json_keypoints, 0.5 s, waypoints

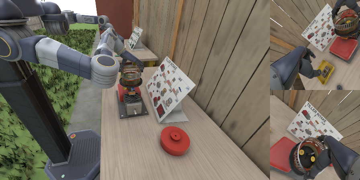R 502 12 277, 0 0 -100, 100 0 0, 96, tips 17 -24 117, 21 119 116, 4 118 118, -12 114 118, -28 110 99. L 459 311 323, 0 0 -100, -91 41 0, 30, tips 15 -16 125, 15 -78 125, 7 -44 74, -10 -40 66, -21 -39 60. Base. Camera 380 -688 606, 18 81 -56, 98 -20 1
{"right": {"points": [502.1, 11.7, 396.9, 444.3, 11.3, 276.8, 560.3, 11.7, 277.0], "thumb": [17.5, -24.3, 116.7], "index": [21.1, 119.2, 116.2], "middle": [3.8, 118.4, 118.2], "ring": [-12.3, 113.7, 118.2], "little": [-27.9, 109.7, 98.6]}, "left": {"points": [458.6, 311.4, 442.6, 435.7, 321.5, 322.5, 481.5, 300.7, 322.6], "thumb": [14.8, -15.6, 124.7], "index": [15.0, -78.2, 125.4], "middle": [6.5, -43.7, 73.9], "ring": [-10.2, -40.2, 66.3], "little": [-21.0, -38.7, 59.5]}, "base": [0.0, 0.0, 0.000]}

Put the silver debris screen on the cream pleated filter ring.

{"right": {"points": [501.8, 12.2, 396.6, 444.0, 11.7, 276.5, 560.0, 12.3, 276.7], "thumb": [10.8, -11.3, 120.7], "index": [19.3, 100.0, 123.3], "middle": [5.0, 109.0, 120.7], "ring": [-10.3, 103.6, 121.4], "little": [-27.9, 109.9, 98.6]}, "left": {"points": [458.6, 311.2, 442.6, 435.8, 321.4, 322.5, 481.5, 300.7, 322.6], "thumb": [14.8, -15.6, 124.8], "index": [15.0, -77.7, 125.6], "middle": [6.6, -43.9, 73.6], "ring": [-10.3, -40.3, 66.2], "little": [-20.9, -39.2, 59.3]}, "base": [0.0, -0.1, 0.000]}
